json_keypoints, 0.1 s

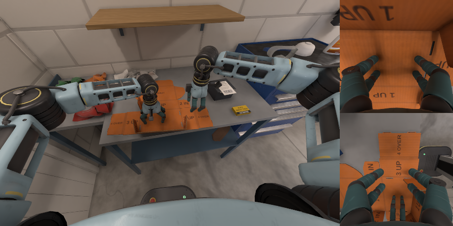R 479 -163 108, 4 0 -100, -100 1 -4, 50, tips 19 -33 131, 19 33 131, -19 33 131, -19 -33 131. L 479 40 17, 0 0 -100, 1 100 0, 73, tips 19 45 131, 19 -45 131, -19 -45 131, -19 45 131. Base. Head -6 52. Camera 124 -9 512, 61 -6 -79, -10 -99 0
{"right": {"points": [475.0, -163.5, 227.7, 514.5, -163.6, 109.1, 444.5, -163.1, 106.4], "thumb": [18.6, -33.5, 131.2], "index": [18.6, 32.8, 130.8], "middle": [-18.6, 33.1, 130.8], "ring": [-18.6, -33.4, 131.3]}, "left": {"points": [478.6, 39.6, 136.7, 479.4, 86.3, 16.7, 478.3, -6.9, 16.6], "thumb": [18.6, 44.7, 131.1], "index": [18.6, -44.7, 131.0], "middle": [-18.6, -44.7, 130.9], "ring": [-18.6, 45.0, 131.2]}, "base": [0.0, 0.0, 0.000], "head": [-0.105, 0.908]}

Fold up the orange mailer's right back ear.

{"right": {"points": [497.3, -171.0, 222.8, 530.4, -178.6, 104.2, 473.4, -181.4, 102.2], "thumb": [18.5, -23.5, 131.2], "index": [18.6, 27.8, 130.8], "middle": [-18.6, 23.1, 130.8], "ring": [-18.6, -23.4, 131.3]}, "left": {"points": [478.7, 40.2, 124.3, 479.4, 90.9, 4.3, 478.2, -10.1, 4.2], "thumb": [18.6, 46.7, 131.3], "index": [18.6, -50.0, 131.1], "middle": [-18.6, -45.5, 131.0], "ring": [-18.6, 44.2, 131.5]}, "base": [0.0, -0.1, 0.000], "head": [-0.104, 0.907]}
